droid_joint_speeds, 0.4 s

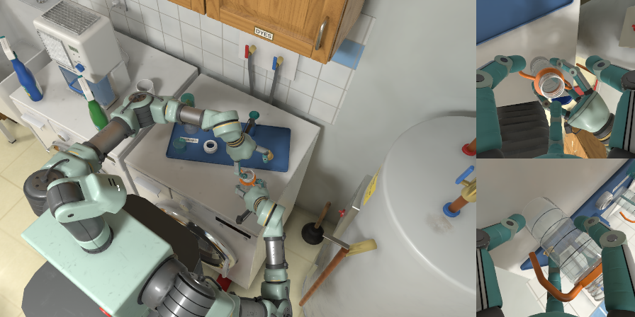R joints 22 29 -28 115 -154 83 142, 499 -85 64, 43 60 -67, 38 55 74, 67, tips 0 -50 147, 33 16 152, -34 17 152. L joints 79 12 -77 94 -141 101 -5, 535 -61 179, 23 -26 -94, 57 -75 35, 82, tips 0 50 147, 43 -24 147, -42 -24 147. Torso joints 438. Base. Camera -41 -389 1252, 45 29 -85, 58 -81 2

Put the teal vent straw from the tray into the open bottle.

[0.00, 0.00, 0.00, 0.00, 0.00, -0.01, 0.00, 0.64, 0.000, 0.000, 0.000, 0.000, 0.000, 0.000, 0.000, 0.000, 0.000, -0.19, 0.29, 0.29, -0.14, -0.12, -0.38, -0.03, 0.42, 0.000, 0.000, 0.000, 0.000, 0.000, 0.000, 0.000, 0.000, 0.000, 0.002, 0.000, 0.000, 0.000]
